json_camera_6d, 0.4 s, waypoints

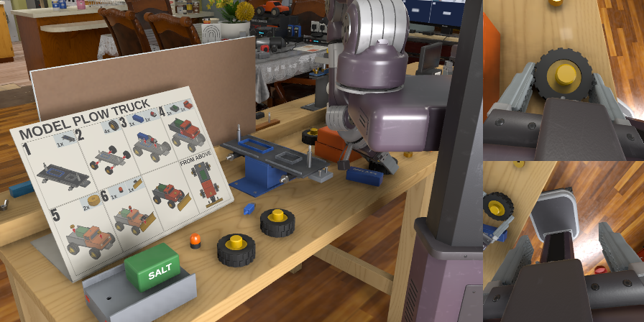R 578 -172 1135, 2 92 40, 100 0 -4, 94. L 392 5 1232, 63 51 58, 47 35 -81, 75. Base. Camera 1329, -2 -91 -40
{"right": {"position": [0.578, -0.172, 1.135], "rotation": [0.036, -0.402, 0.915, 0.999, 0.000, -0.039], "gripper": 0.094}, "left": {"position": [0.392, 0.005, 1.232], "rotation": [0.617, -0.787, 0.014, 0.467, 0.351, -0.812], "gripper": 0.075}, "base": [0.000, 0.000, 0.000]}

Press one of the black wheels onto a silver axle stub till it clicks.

{"right": {"position": [0.578, -0.172, 1.134], "rotation": [0.036, -0.403, 0.915, 0.999, 0.001, -0.039], "gripper": 0.094}, "left": {"position": [0.392, -0.004, 1.228], "rotation": [0.632, -0.775, 0.015, 0.459, 0.358, -0.813], "gripper": 0.064}, "base": [0.000, 0.000, 0.000]}
